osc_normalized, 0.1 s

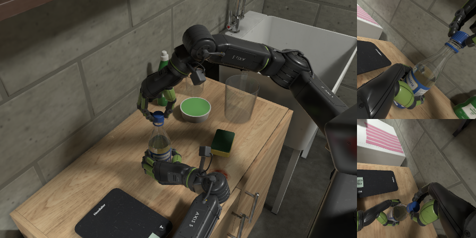R 534 -112 1044, 0 0 -100, 74 67 0, 24, tips 15 26 124, 23 64 125, 6 65 125, -10 43 56, -22 42 50. L 544 -125 880, 74 -62 -27, -64 -77 -1, 49, tips 16 -19 124, 21 -82 125, 4 -84 125, -13 -86 122, -28 -86 109. Camera 126 379 1598, 43 -61 -67, -82 -57 0

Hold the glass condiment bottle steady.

[0.001, -0.004, -0.016, 0.000, 0.000, 0.000, 0.82, 0.000, 0.000, 0.000, 0.000, 0.000, 0.000, 0.000, 0.000, 0.000, 0.000, 0.000, 0.000, 0.000, 0.000, 0.000, 0.000, 0.000, 0.000, 0.000, 0.000, 0.000, 0.29, 0.000, 0.000, 0.000, 0.000, 0.000, 0.000, 0.000, 0.000, 0.000, 0.000, 0.000, 0.000, 0.000, 0.000, 0.000]
